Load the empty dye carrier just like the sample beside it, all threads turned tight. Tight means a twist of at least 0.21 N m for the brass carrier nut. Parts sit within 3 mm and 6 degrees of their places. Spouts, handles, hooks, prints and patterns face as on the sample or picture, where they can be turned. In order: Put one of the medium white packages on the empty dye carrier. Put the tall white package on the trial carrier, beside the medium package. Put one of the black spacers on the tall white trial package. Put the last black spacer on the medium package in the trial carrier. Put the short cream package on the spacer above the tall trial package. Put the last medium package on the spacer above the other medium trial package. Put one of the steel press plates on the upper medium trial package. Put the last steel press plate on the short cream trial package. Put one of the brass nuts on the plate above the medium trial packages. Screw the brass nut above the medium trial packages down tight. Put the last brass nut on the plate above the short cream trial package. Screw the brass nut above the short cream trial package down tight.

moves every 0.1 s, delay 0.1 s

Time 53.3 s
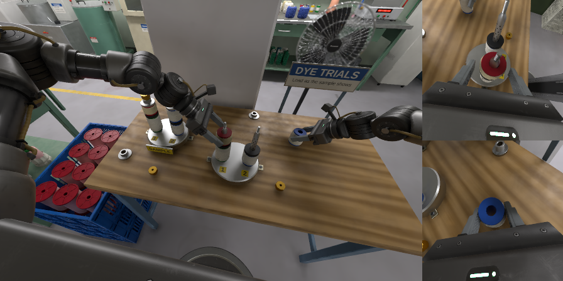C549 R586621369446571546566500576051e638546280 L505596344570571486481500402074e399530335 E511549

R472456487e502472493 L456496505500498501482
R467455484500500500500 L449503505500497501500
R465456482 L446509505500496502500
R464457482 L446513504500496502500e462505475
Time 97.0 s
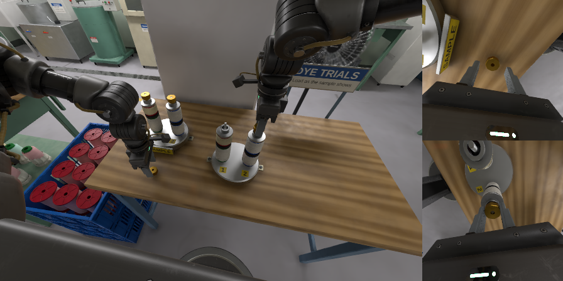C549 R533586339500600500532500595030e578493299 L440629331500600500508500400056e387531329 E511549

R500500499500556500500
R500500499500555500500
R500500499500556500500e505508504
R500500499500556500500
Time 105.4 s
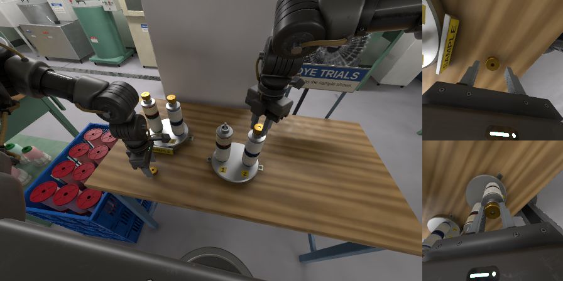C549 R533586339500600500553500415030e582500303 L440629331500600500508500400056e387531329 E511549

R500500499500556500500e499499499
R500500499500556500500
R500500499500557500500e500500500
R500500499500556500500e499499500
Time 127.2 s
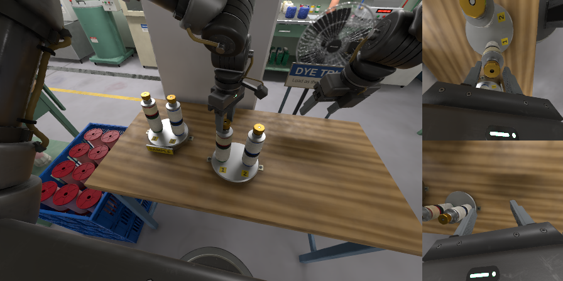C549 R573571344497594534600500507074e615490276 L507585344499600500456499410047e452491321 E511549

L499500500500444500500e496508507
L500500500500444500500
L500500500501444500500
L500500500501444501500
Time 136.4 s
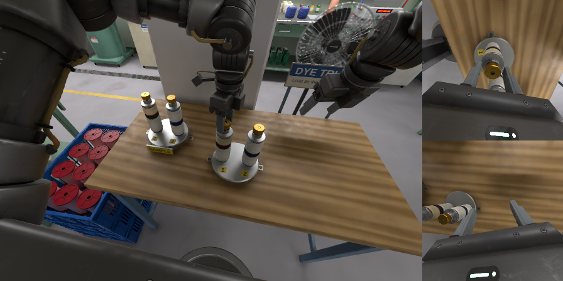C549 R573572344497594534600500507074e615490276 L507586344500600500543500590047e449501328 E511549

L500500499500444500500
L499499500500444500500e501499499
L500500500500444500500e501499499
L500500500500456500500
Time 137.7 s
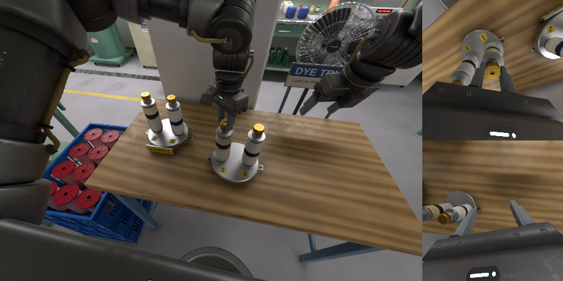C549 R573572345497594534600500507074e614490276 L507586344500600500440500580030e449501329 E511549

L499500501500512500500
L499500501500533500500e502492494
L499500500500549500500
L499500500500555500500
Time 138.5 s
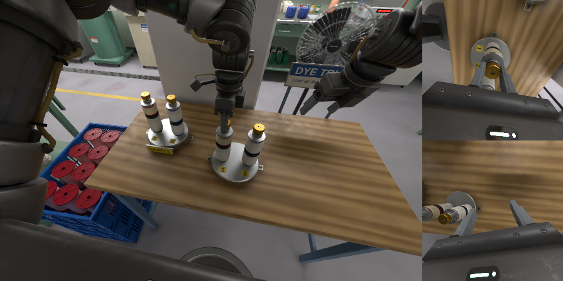C549 R573571344497594534600500507074e615489276 L507586344500600500532500595030e450495325 E511549

L499500499500556500500
L499500499500556500500e506489490
L499500499500556500500
L499500499500557500500
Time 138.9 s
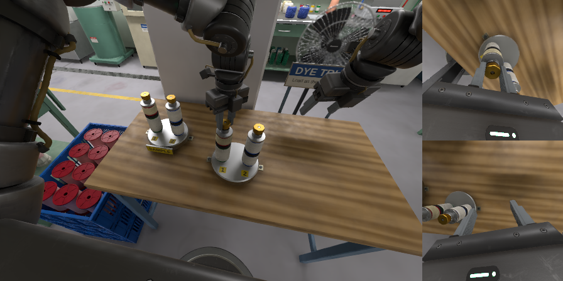C549 R573571344497594534600500507074e614489276 L507586344500600500590500544030e452491321 E511549

L499500499500557500500
L498500499500557500500
L498500499500557501500e504495495
L498500499500556501500e500499500
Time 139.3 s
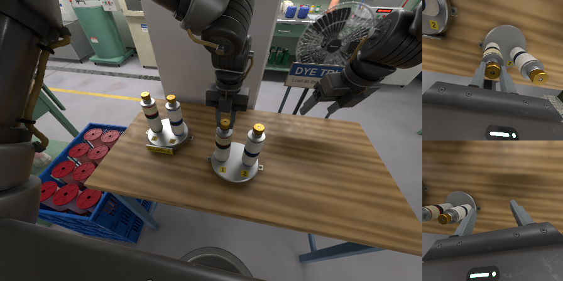C549 R573571344497594534600500507074e614489276 L508586344500600500594500467030e454488318 E511549

L498500499500555501500
L498500499500557501500e500500500
L497500499500556501500
L497500499500557501500e499501500
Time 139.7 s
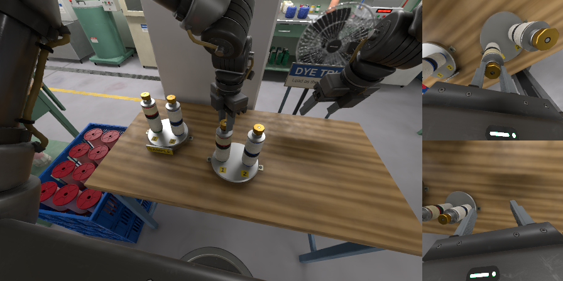C549 R573572344497594534600500507074e614490276 L508586344500600500543500410030e454488318 E511549

L497500499500556501500
L497500500500556501500e499501502
L497500500500555501500
L497500500500555501500e499501501
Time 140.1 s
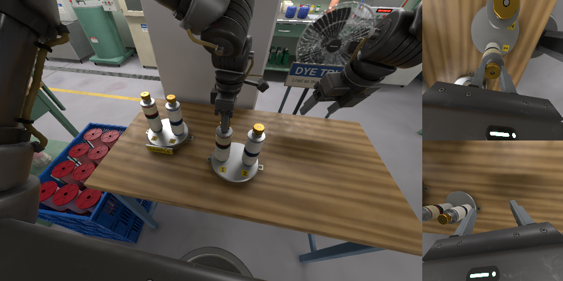C549 R573571344497594534600500507074e614489276 L508586344500600500466500406030e454487318 E511549

L497500500500556501500
L497500501500557501500
L498500501500557500500
L498500501500555501500
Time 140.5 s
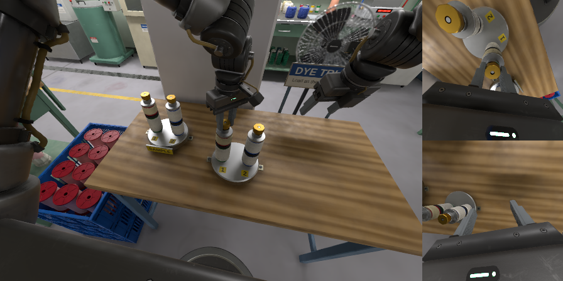C549 R573571344497594534600500507074e614489276 L508586344500600500409500458030e455487317 E511549

L498500501500544501500
L498500501500524501500
hold
hold
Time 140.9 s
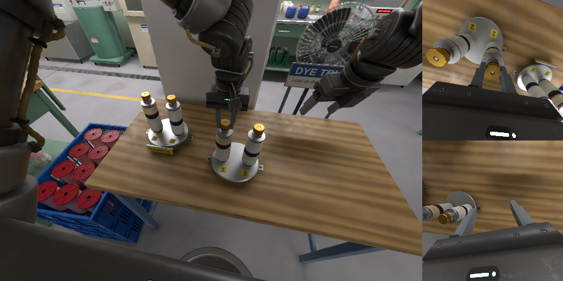C549 R573571345497594534600500507074e614489276 L507586344500600500401500516030e457484314 E511549

hold
L498500501500499501517
hold
hold
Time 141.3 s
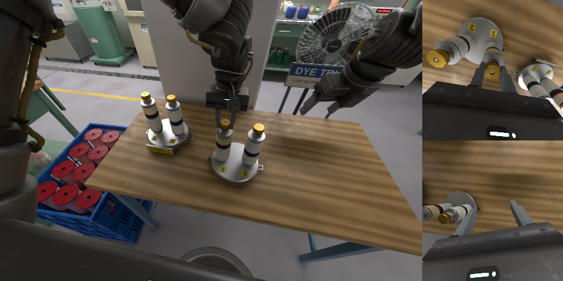C549 R573571345497594534600500507074e614489276 L507586344500600500401500516039e457484314 E511549

L500500500500500500500
L501499499500488500500
L500499499500467500500
L500500500500451500500
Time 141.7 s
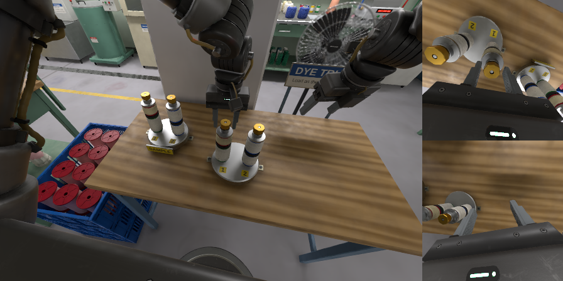C549 R573571344497594534600500507074e614489276 L507586344499600500400499505047e457485314 E511549

L499500501500445500500
L500500501500444500500
L500500500501444500500
L500500499501444500500e496507508
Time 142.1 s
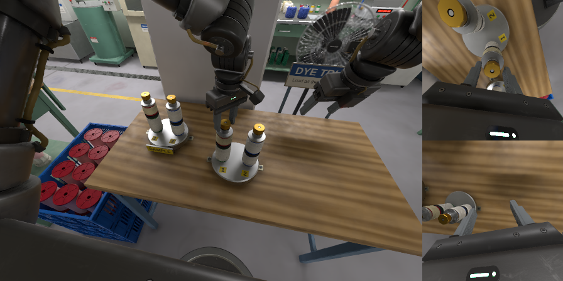C549 R573571344497594534600500507074e615489276 L507586344500600500431500427047e453489319 E511549

L500500499500445500500
L500500500500444500500
L500500500500444500500
L500500500500444500500
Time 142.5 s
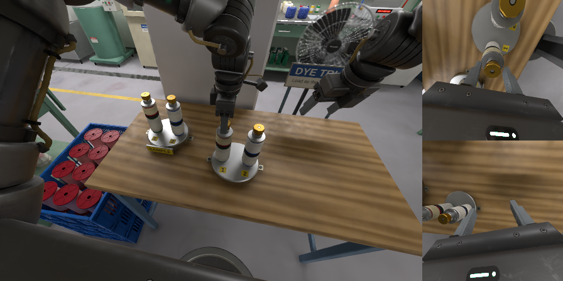C549 R573572344497594534600500507074e615490276 L507586344500600500502500400047e451493323 E511549

L500500500500444500500
L500500500500444500500e498508506
L500500500500444500500
L500500500501445500500
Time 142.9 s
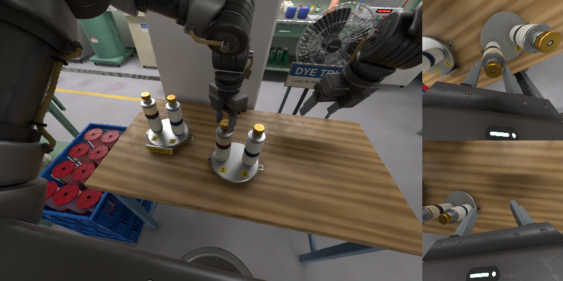C549 R573572344497594534600500507074e615490276 L507586344500600500566500425047e450496325 E511549

L500500500500445500500
L500500500500445500500
L500500500500444500500e500505503
L500500499500444501500e502499499
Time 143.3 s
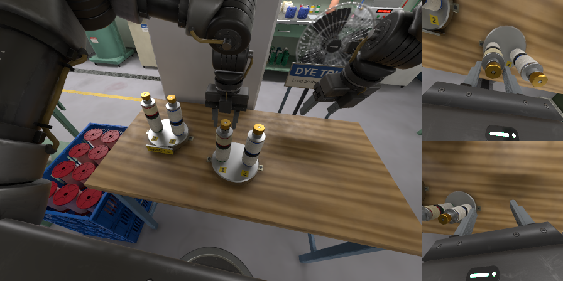C549 R573572344497594534600500507074e615490276 L507586344500600500600500493047e449500328 E511549

L500500499500445501500
L500500499500444500500e500500500
L500500500500443500500
L499499500500444500500e500499499
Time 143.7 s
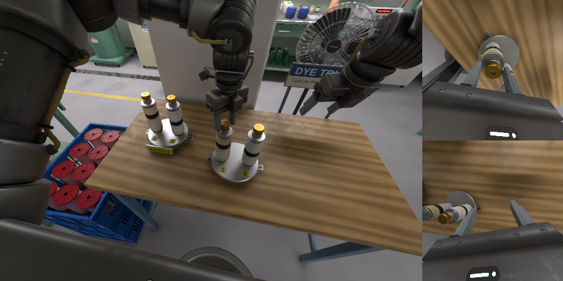C549 R573572344497594534600500507074e614490276 L507586344500600500576500565047e449501329 E511549

L500500500500444500500e500499499
L500499500501444500500
L500500499500444500500e501498499
L500500500500444500500
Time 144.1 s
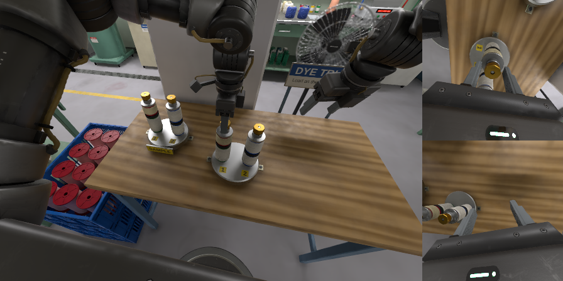C549 R573571345497594534600500507074e614489276 L507586344500600500508500600047e449501329 E511549

L500500500500444500500e501497498
L500500500500456500500
L499500500500477500500
Le500498499
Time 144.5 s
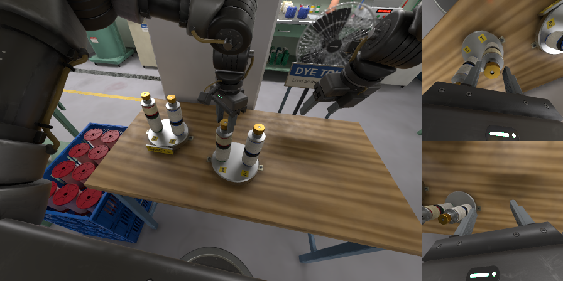C549 R573571344497594534600500507074e615489276 L507586344499600500443500582047e449500328 E511549

hold
L500499500500500500460
L501499499500500500460
L500500500500500500460
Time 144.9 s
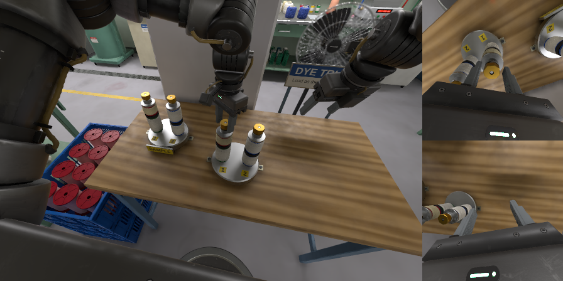C549 R573571344497594534600500507074e615490276 L507586344499600500441500581039e449500328 E511549

L500500500500501500468
hold
hold
L499500501500511500500
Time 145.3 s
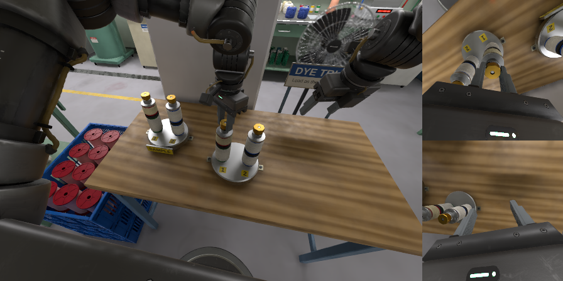C549 R573571344497594534600500507074e615490276 L507586344499600500442500581030e449500328 E511549

L499500501500532500500
L499500500500549500500
L500500500500555500500e503489492
L500500500500557500500
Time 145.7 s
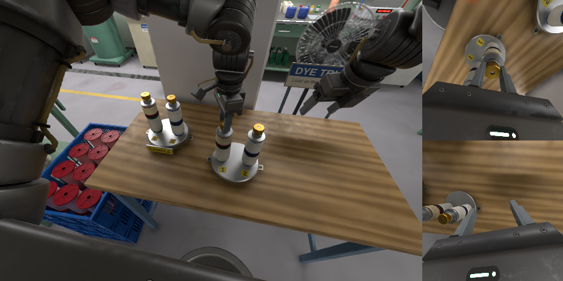C549 R573572344497594534600500507074e614490276 L507586344499600500486500599030e449498327 E511549

L500500500500556500500
L500500500500556500500e503490492
L499500499500556500500
L499500499500556500500
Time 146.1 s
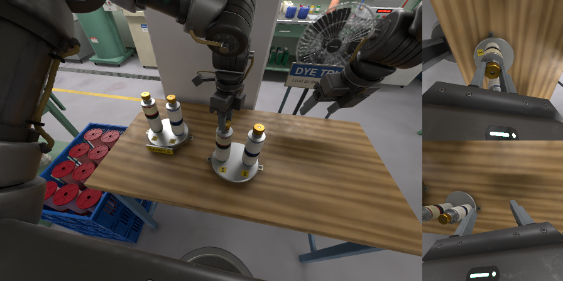C549 R573572344497594534600500507074e615490276 L507586344500600500560500580030e451494324 E511549

L499500499499556500500e505489490
L499500499499556500500
L499500499499556500500
L499500499500556500500
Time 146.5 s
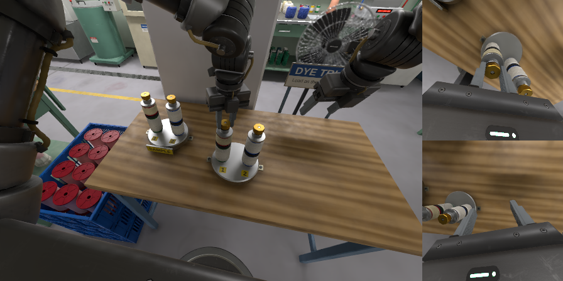C549 R573572344497594534600500507074e614490276 L507586344500600500600500504030e453489319 E511549

L498500498500556501500e503496496
L498500498500556501500
L498500499500556501500e501500499
L498500499500556501500
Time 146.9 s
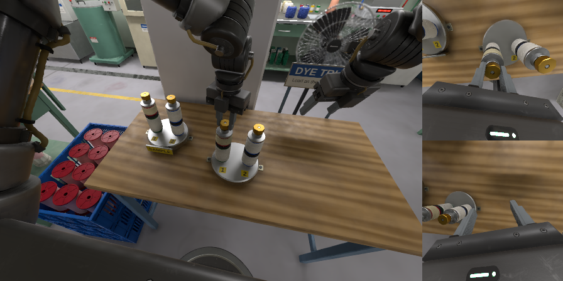C549 R573572344497594534600500507074e614489275 L508586344500600500580500439030e454488318 E511549

L497500499500555501500e500500500
L497500499500556501500e500500501
L497500499500556501500e500501502
L497500499500557501500
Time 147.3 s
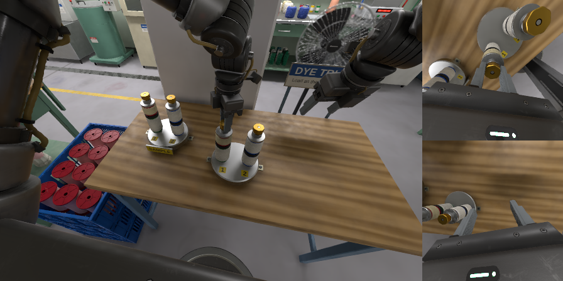C549 R573572344497594534600500507074e614490276 L508586344500600500514500401030e454488318 E511549

L497500500500556501500e501500499
L497500500500555501500e500501500
L497500500500555501500e500501501
L497500500500556501500
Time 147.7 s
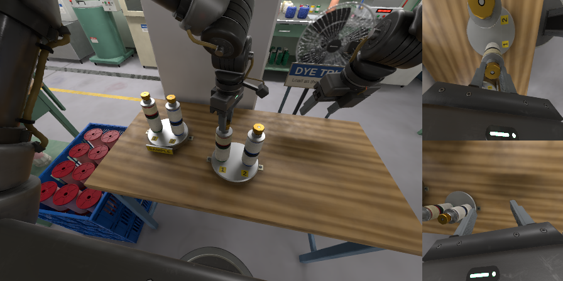C549 R573571344497594534600500507074e614490276 L508586344500600500440500420030e454488318 E511549

L497500501500556501500e501499499
L498500501500557501500
L498500501500556500500
L498500501500544500500
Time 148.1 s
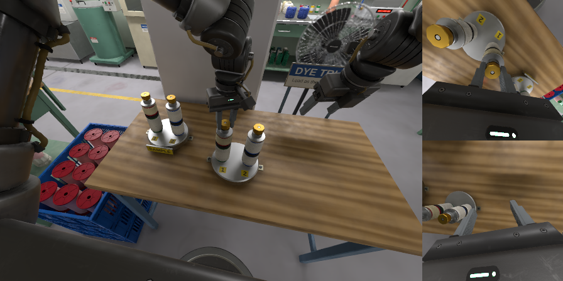C549 R573572344497594534600500507074e614490276 L508586344500600500401500486030e455487317 E511549

L498500501500523500500
L498500501500507500500
hold
hold
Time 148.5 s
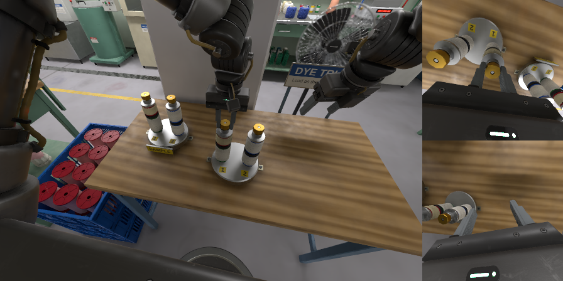C549 R573572345497594534600500507074e614490276 L507586344500600500402500518030e456486315 E511549

L498500501500499500517
hold
hold
hold
L500500500500496500500
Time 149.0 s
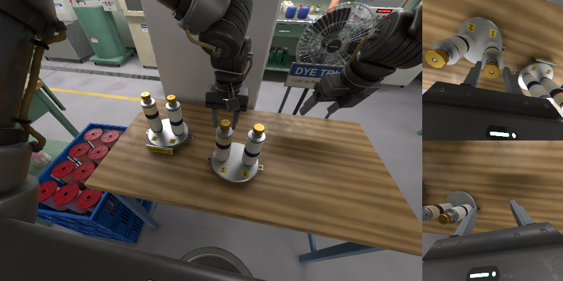C549 R573572344497594534600500507074e615490276 L507586344500600500401500517047e456486315 E511549

L501500500500478500500
L501500500500458500500
L500500500500447500500
L499500500500444500500
